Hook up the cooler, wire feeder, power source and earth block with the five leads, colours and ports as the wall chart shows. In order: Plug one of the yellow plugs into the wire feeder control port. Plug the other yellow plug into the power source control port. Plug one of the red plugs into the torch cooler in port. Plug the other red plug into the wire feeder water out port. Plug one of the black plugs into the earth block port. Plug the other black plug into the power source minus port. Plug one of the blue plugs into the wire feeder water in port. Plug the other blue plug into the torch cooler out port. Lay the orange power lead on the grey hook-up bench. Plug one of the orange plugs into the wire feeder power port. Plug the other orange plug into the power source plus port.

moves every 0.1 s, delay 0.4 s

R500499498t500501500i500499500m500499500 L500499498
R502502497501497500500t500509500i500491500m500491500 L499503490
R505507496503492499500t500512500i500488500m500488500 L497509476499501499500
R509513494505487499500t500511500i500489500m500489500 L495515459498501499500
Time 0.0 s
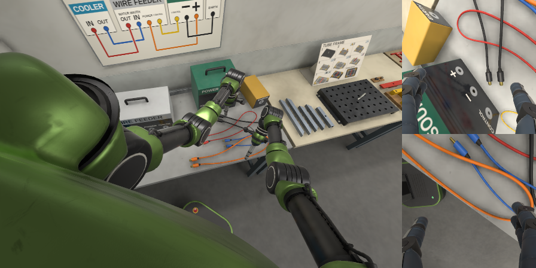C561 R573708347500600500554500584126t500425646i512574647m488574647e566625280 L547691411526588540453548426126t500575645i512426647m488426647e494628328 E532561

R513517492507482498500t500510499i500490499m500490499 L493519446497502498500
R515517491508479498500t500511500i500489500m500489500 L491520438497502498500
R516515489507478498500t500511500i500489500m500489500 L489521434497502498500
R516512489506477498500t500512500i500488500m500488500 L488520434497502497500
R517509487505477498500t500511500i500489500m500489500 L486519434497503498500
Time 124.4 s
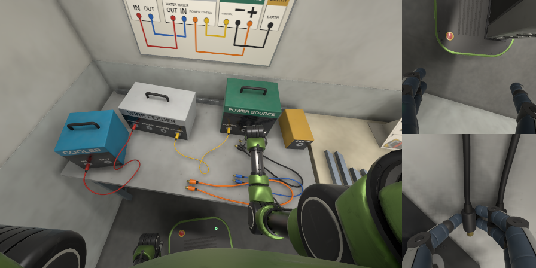C557 R567708371489599508441500419019t500481646i512518647m488517647e555653266 L447765230500600499511499401126t500575645i512426647m488426647e441642195 E493557

R499491494t500527485m500475488
R499482490t500527486
R498473485
R497466482
R497463481
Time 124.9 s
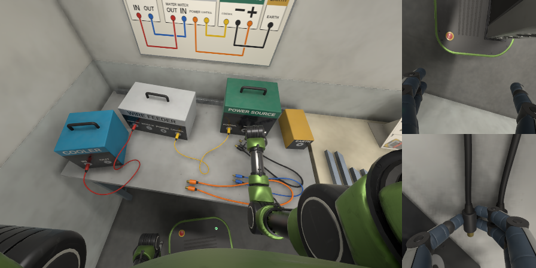C557 R567708371489599508441500419015t500485643i512517646m488516646e555653266 L447765230500600499511499401126t500575645i512426647m488426647e441642194 E493557

R498470484
R499481490
hold
hold
hold
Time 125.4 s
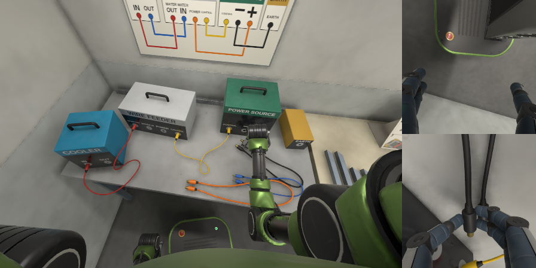C557 R566696364489599509441501419015t500485644i512517646m488516646e554654260 L447765230500600499511499401126t500575645i512426647m488426647e441642194 E493557

R508489496499504500500
R517477492499509500500
R527463488500514500500
R533457486500517500500
R540457483500518500500
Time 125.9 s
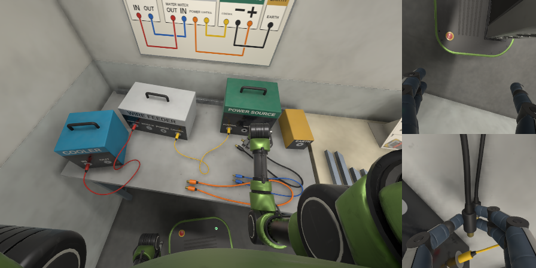C557 R565693363489599508441500419015t500485644i512517646m488516646e554654259 L447765230500600498511498401126t500575645i512426647m488426647e441642194 E493557

R546461481499519500500
R552471478499519500500
R556481477499519499500
R558494475499519499500
R558504475499520499500
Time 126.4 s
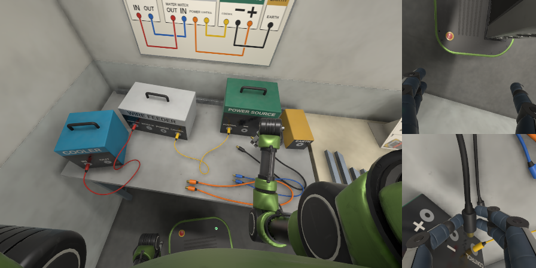C557 R576679358490599510427500431015t500485644i512517646m488516646e555654261 L447765230500600499511499401126t500575645i512426647m488426647e441642194 E493557

R557514476499520499500
R556521477499520499500t500526487i500475488m500474488
R554526478500519499500
R554529479500519499500
R553531483500519499500
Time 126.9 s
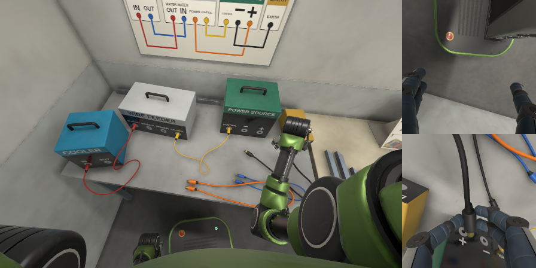C557 R602673348494599512410499457015t500485644i512517646m488516646e558653262 L447765230500600499511499401126t500575645i512426647m488426647e441642194 E493557

R552532489500519499500
R548532502499519499500
R540531514499517499500
R527524525500512499500
R513516528
